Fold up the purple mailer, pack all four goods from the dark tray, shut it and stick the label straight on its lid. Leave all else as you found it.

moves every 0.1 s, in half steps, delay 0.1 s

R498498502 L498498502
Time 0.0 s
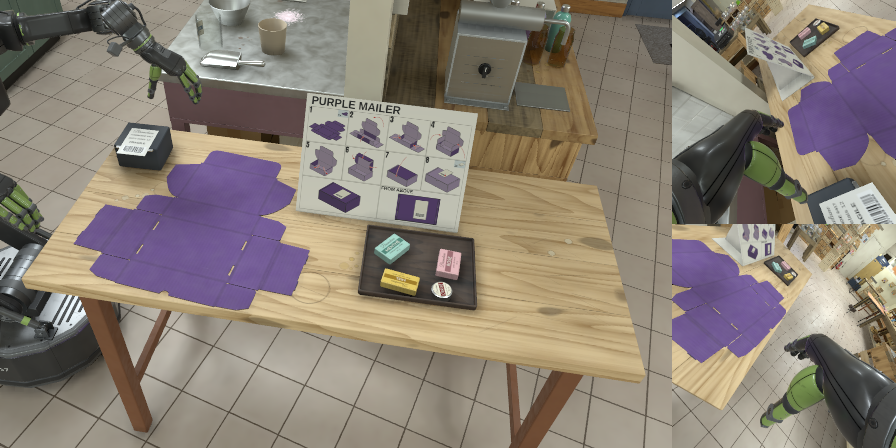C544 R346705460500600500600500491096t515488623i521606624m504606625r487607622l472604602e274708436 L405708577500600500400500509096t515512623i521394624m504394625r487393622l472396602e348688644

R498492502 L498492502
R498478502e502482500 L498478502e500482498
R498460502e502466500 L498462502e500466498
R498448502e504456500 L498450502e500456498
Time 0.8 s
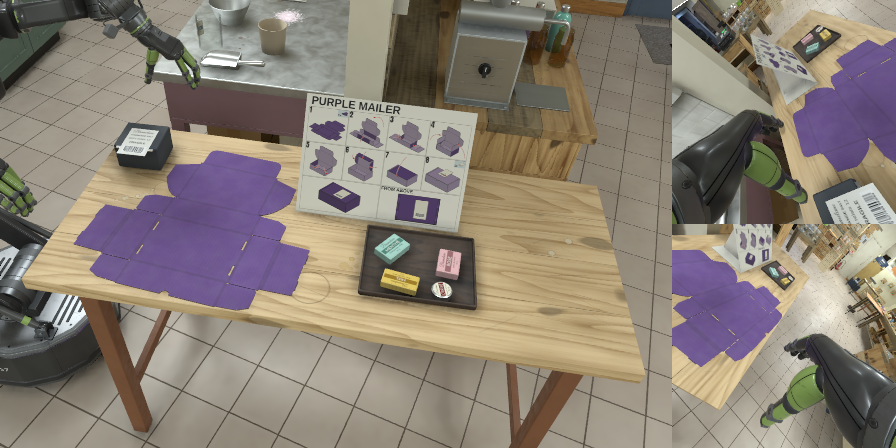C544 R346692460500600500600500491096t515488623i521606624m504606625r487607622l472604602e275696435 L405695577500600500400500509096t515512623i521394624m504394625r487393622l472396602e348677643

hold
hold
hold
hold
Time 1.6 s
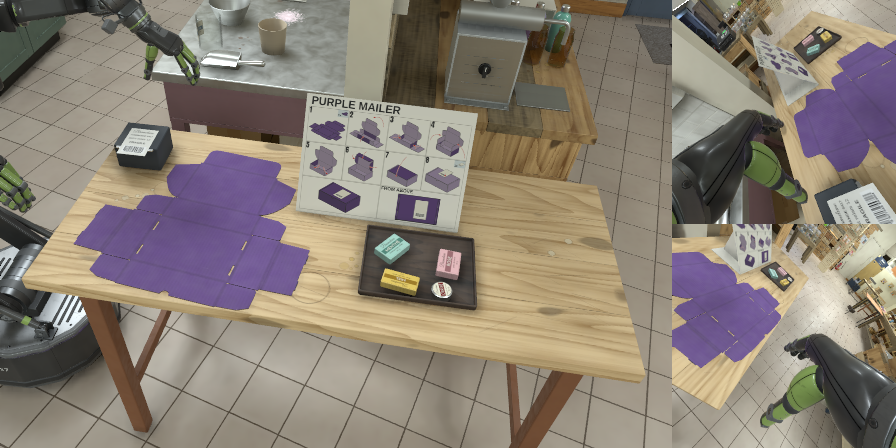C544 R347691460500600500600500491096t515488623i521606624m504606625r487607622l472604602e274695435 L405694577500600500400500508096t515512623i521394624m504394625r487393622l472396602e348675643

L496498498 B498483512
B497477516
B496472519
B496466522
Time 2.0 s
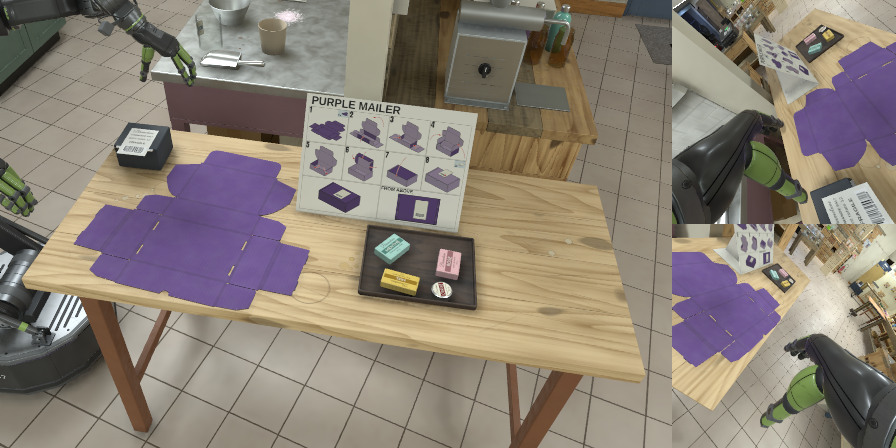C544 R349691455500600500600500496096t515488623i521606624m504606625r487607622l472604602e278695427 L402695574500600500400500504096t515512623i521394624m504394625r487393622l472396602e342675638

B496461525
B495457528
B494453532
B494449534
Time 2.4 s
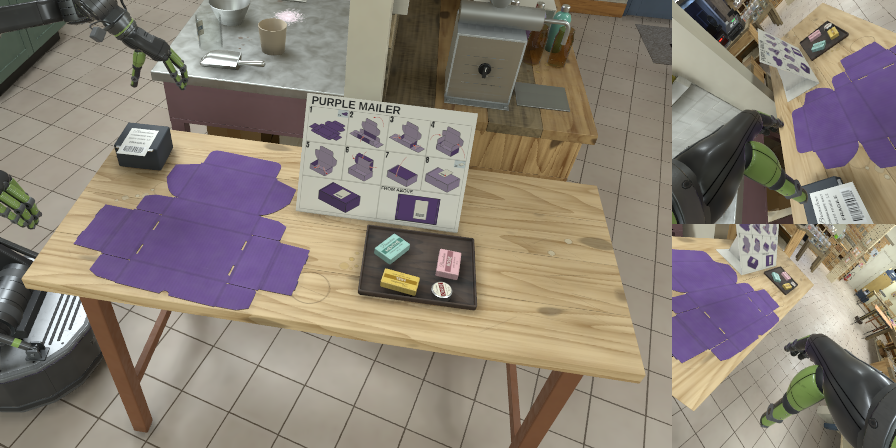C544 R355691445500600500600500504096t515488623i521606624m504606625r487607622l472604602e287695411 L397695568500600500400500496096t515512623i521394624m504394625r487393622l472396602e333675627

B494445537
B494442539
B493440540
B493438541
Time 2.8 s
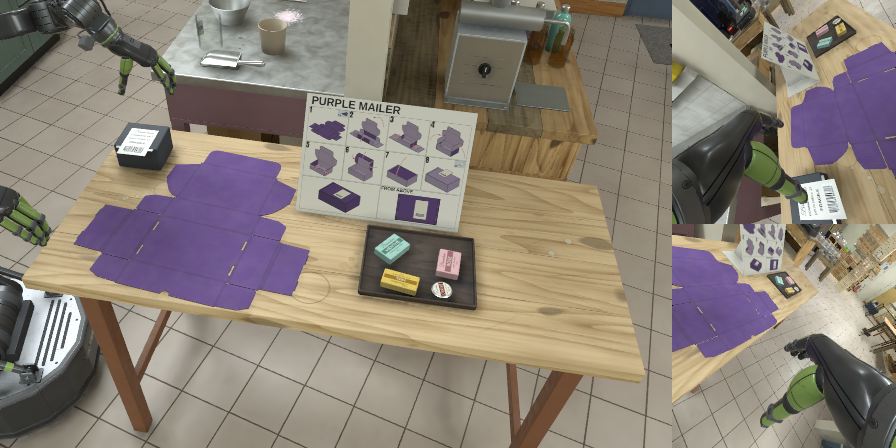C544 R364691432500600500599500515096t515488623i521606624m504606625r487607622l472604602e300695391 L392695560500600500401500484096t515512623i521394624m504394625r487393622l472396602e321675611

B493436543
B493435544
B493435544
B493435543
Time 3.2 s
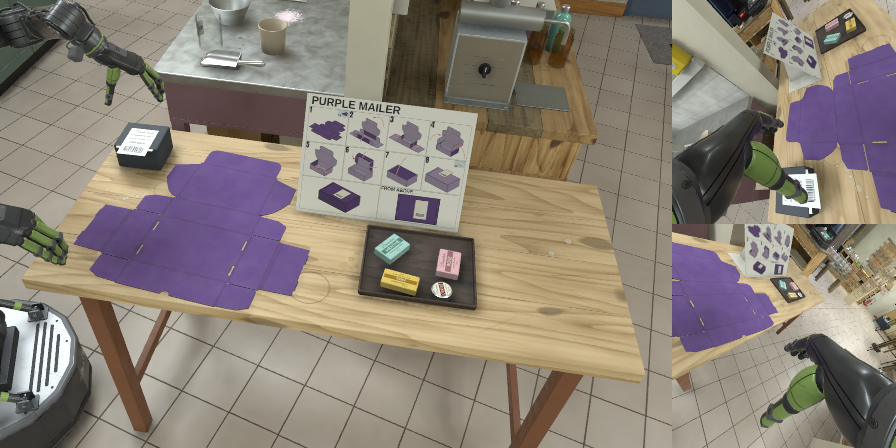C544 R376691419500600500596500528096t515488623i521606624m504606625r487607622l472604602e318695370 L387694549500600500404500471096t515512623i521394624m504394625r487393622l472396602e311675591

B493435543
B493436543
B493439541
B493441539
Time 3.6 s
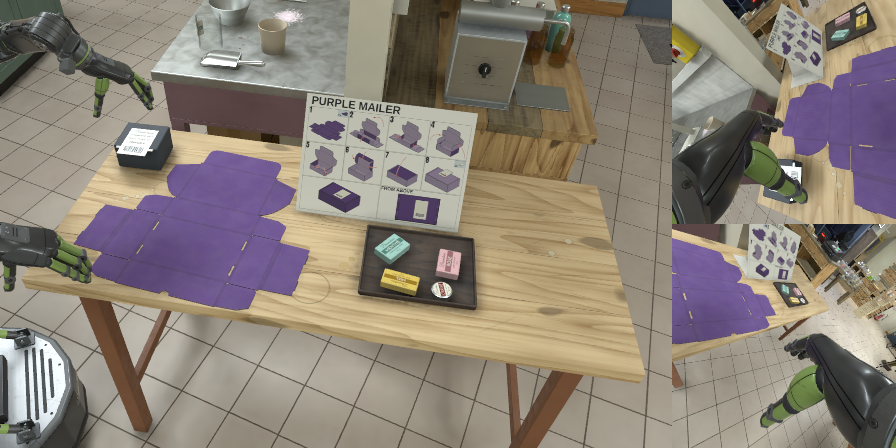C544 R390691408500600500592500540096t515488623i521606624m504606625r487607622l472604602e339695352 L384694539500600500409500459096t515512623i521394624m504394625r487393622l472396602e302675570

B494444537
B494446536
B494450534
R498498500 B495455530
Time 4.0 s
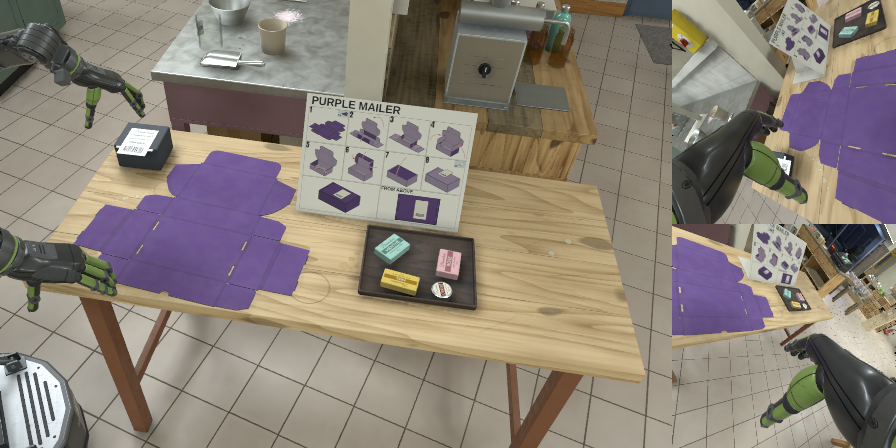C544 R402691401500600500587500550096t515488623i521606624m504606625r487607622l472604602e357695339 L382695530500600500414500450096t515512623i521394624m504394625r487393622l472396602e298675552

B495459527
B496464524
B496468522
B497474518
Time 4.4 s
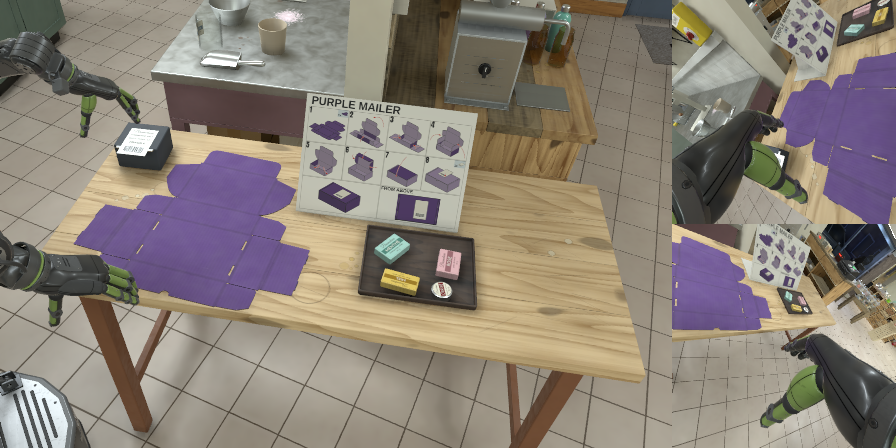C544 R411691396500600500583500556096t515488623i521606624m504606625r487607622l472604602e371695332 L382695523500600500418500443096t515512623i521394624m504394625r487393622l472396602e295675540

B497479513
B498485509
B498491506
B500496503
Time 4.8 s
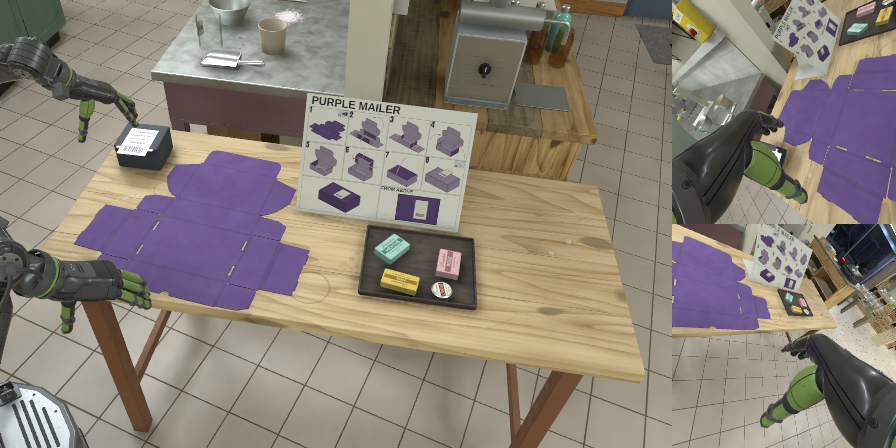C544 R415692394500600500581500559096t515488623i521606624m504606625r487607622l472604602e377695329 L382694520500600500419500441096t515512623i521394624m504394625r487393622l472396602e295675534

B501496504
B503490509
B506482515
B509475520
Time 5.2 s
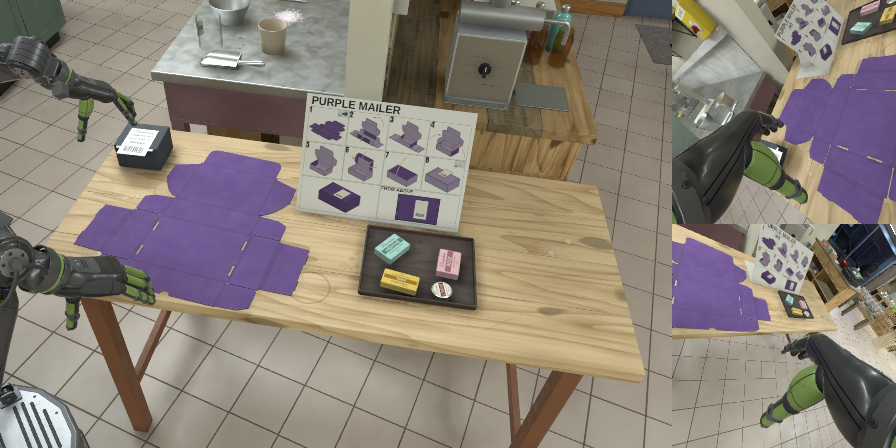C544 R418691396501600500579500561096t515488623i521606624m504606625r487607622l472604602e383695328 L381694521501600499421500439096t515512623i521394624m504394625r487393622l472396602e296675531

B511468525
B513462531
B515456536
B517452540
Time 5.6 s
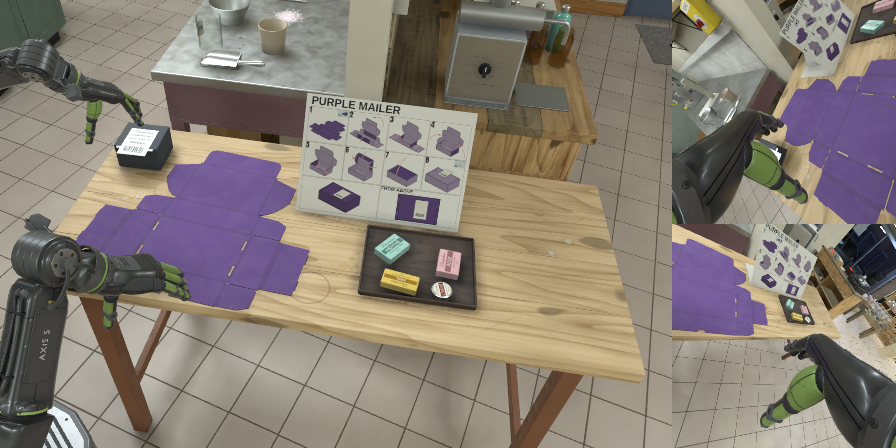C544 R434691399500600500574500568096t515488623i521606624m504606625r487607622l472604602e404695329 L387694520500600500427500432096t515512623i521394624m504394625r487393622l472396602e300675523

B518448543
B520444547
B521441549
B522439551
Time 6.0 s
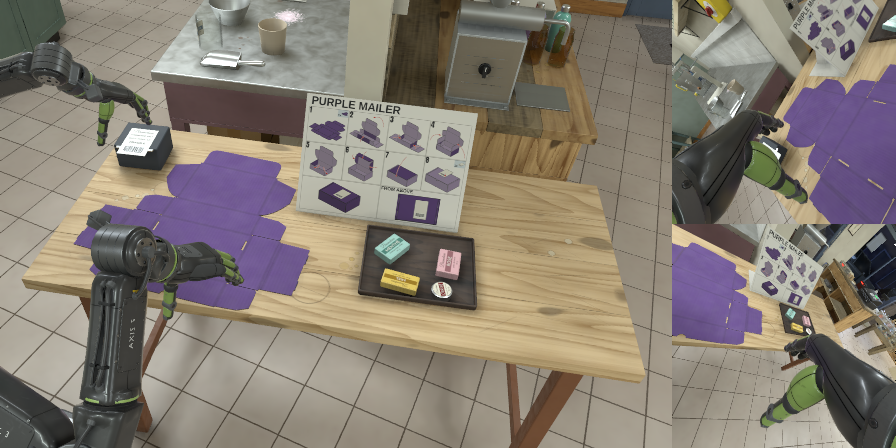C544 R457691407500600500564500577096t515488623i521606624m504606625r487607622l472604602e436695334 L392694521500600500437500422096t515512623i521394624m504394625r487393622l472396602e306675512

B522438551
B522438551
B522439550
B522440549
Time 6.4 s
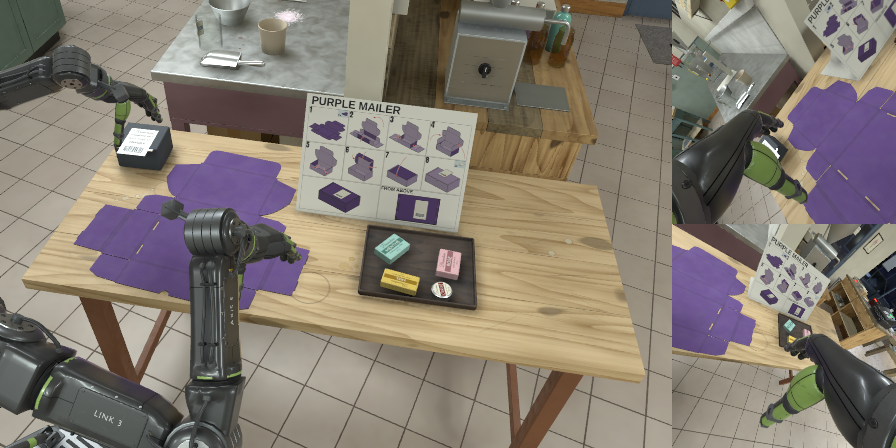C544 R480691419500600500551500586096t515488623i521606624m504606625r487607622l472604602e471695344 L400694522500600500449500414096t515512623i521394624m504394625r487393622l472396602e315675500

B521442548
B520445546
B518449542
B516454537
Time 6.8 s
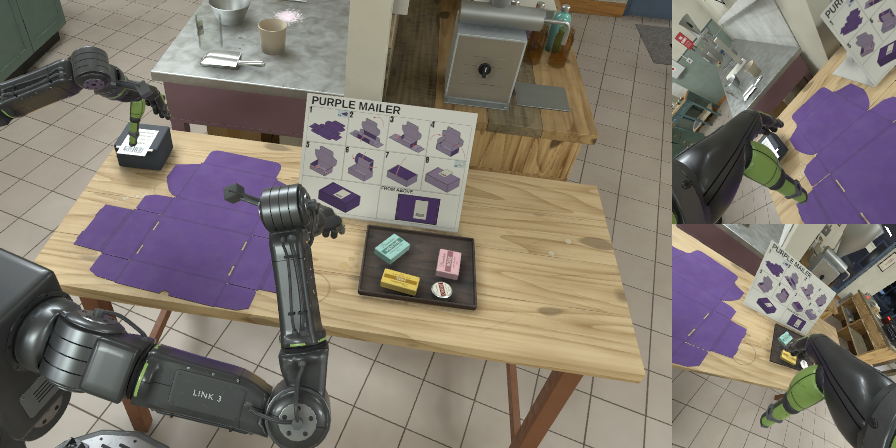C544 R500692434500600500539500592096t515488623i521606624m504606625r487607622l472604602e501695358 L406695525500600500462500408096t515512623i521394624m504394625r487393622l472396602e324675491

B514459534
B512465529
B509472523
B507478518
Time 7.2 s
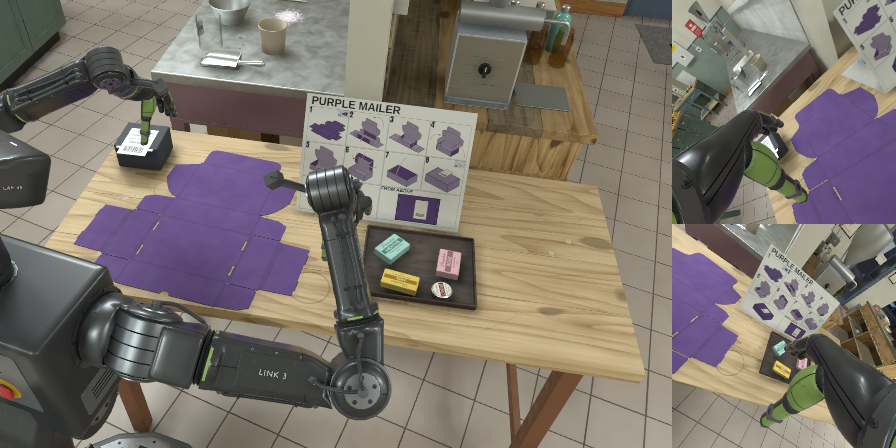C544 R511692445500600500530500595096t515488623i521606624m504606625r487607622l472604602e519695369 L409695527500600500470500405096t515512623i521394624m504394625r487393622l472396602e331675486

B505486512
B502493506
hold
hold
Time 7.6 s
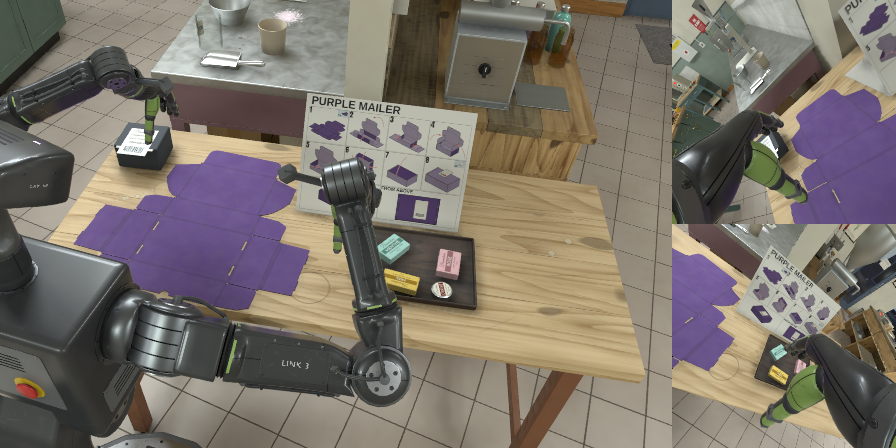C544 R513691448500600500528500596096t515488623i521606624m504606625r487607622l472604602e523695372 L410695527500600500472500404096t515512623i521394624m504394625r487393622l472396602e332675485

hold
hold
hold
Rm500498500
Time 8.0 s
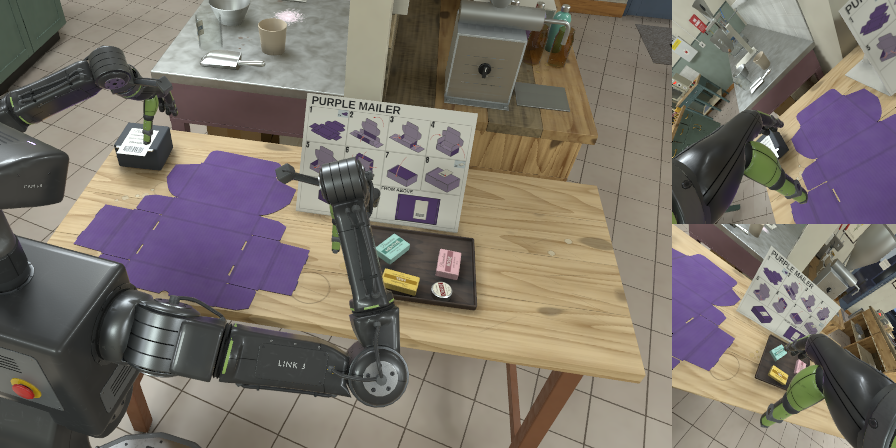C544 R513691447500600500528500596096t515488623i521606624m504606625r487607622l472604602e523695372 L410695527500600500472500404096t515512623i521394624m504394625r487393622l472396602e333675485

Ri498500500m500481499r500489501l500498501
Ri496500500m500456485r500458494l502476507
Ri495500500m502444462r502436467l506446496
Rm502457456r503448447l507438468 L496498498
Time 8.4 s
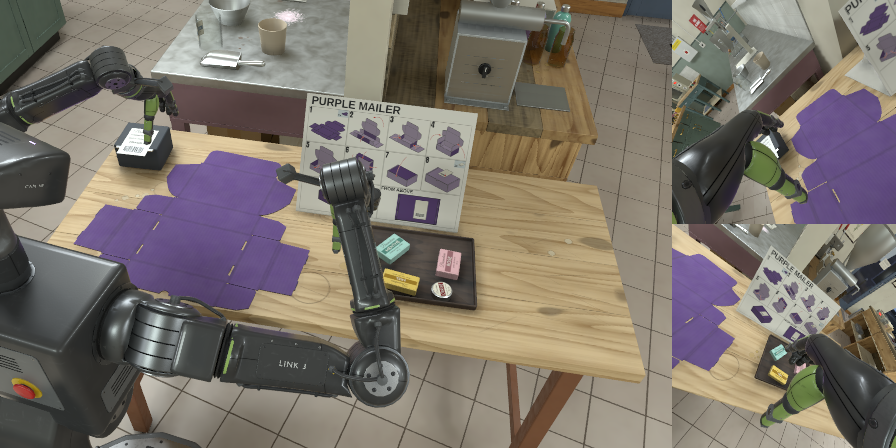C544 R513691447500600500528500596081t515488623i518606624m504563610r488564615l474579609e523695372 L409694527500600500472500404096t515512623i521394624m504394625r487393622l472396602e333675485

Ri498500500m502481468r502477454l504461454
Rr501497475l502488462
Rm500499494r500500493
Rm500500495r500500498
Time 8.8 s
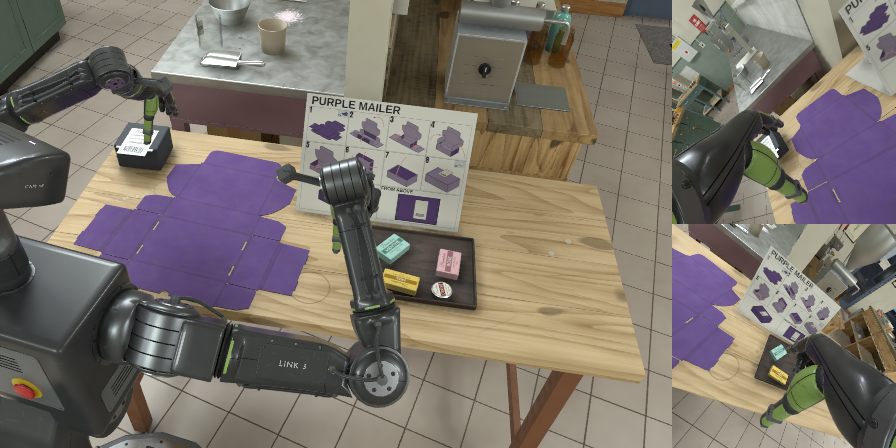C544 R513691447500600500528500596071t515488623i516605624m506544578r490541568l479539562e523695372 L409695527500600500472500404096t515512623i521394624m504394625r487393622l472396602e333675485

Rr500500498l500500498 Lm500502500
Li498500500m500519499r500511501l500502501
Li496500500m500544485r500542494l502524507
Li495500500m501556462r502564467l506554496
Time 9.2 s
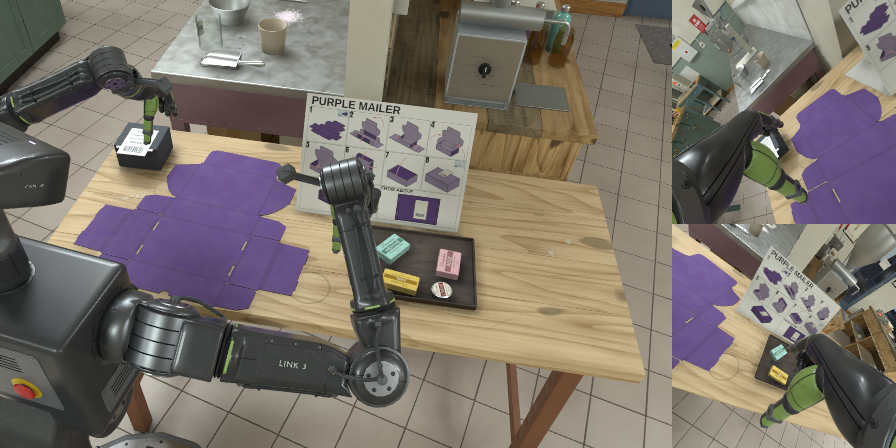C544 R513691447500600500528500596071t515488623i516605624m506544574r490540566l478539560e523695372 L409695527500600500472500404093t515512623i519394624m504415623r487408622l472402605e333675485

Lm502542456r503552448l507562468
Li498500500m502519468r502524454l504539454
Lr501504475l502512462
Lm501502493
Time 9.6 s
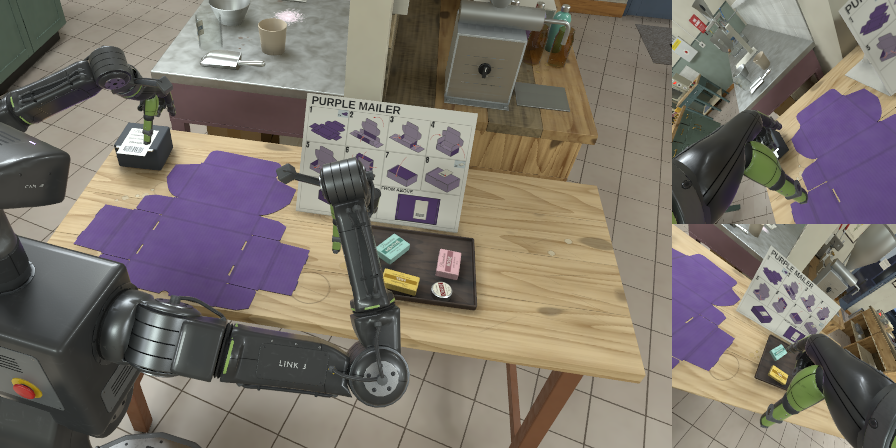C544 R513691447500600500528500596071t515488623i516605624m506544574r490540566l478539560e523695372 L409695527500600500472500404072t515512623i516395624m506456579r490460570l478461565e333675485

Rt500501500i500499500 Lm500500495r500500498
R488502499t500512501i499489501e501498492 L498504496500506500500r500500498l500500498
R474510501e501486486 L499514492500514500500
R452526505502500498500t500513500i500485496e500494484 L499530486500526500500
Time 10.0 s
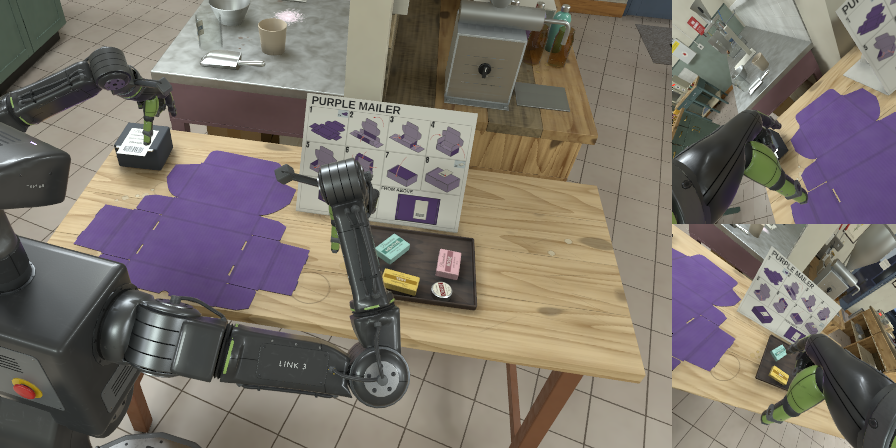C544 R511693448500600500528500596058t515497624i515596625m506544574r490540566l478539560e523693370 L410696526500600500468500405072t515512623i516395624m506456574r490460566l478461560e332676485

R428538508502498496500t500511494i500486489 L500546480500538500500
R411550512501498494500t500513486i501485483 L501560476500548500500
R403552514t500512484i500494490 L503564476498554500500
R405556518504500496500t500505491i501497493e492530555 L501566476498554500500
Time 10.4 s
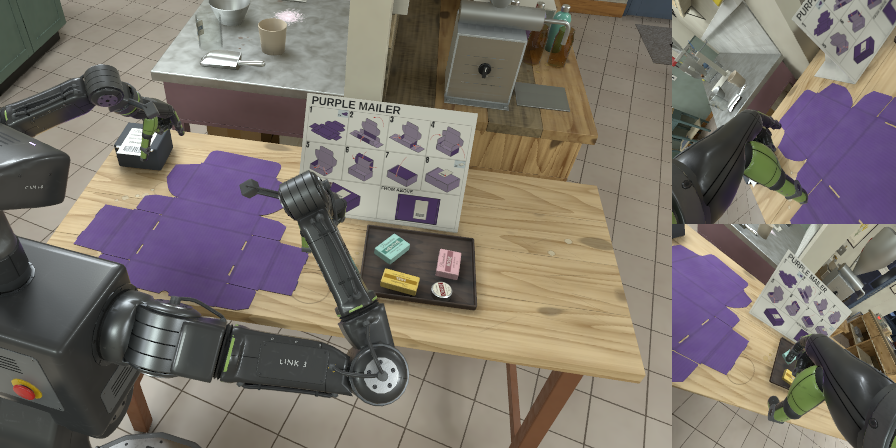C544 R494703450504600501528498596033t516513612i516579610m506544574r490540566l478539560e523698375 L410708522499600500438499421072t515512623i516395624m506456574r490460566l478461560e325685484

R408556524504498496500i500501500e492518559 L503566474500556500500
R411556536502498496500t500504499i500496499m500500499r500500499l501500499e486526580 L503564474500556500500
R413556548502498496500t500501499i499500500m501500500r500499500l501500500e476534599 L503566474498556500500
R409556550502498496500t500504500i501495498m500500499r500500499l501500499e469528604 L501564476498554500500
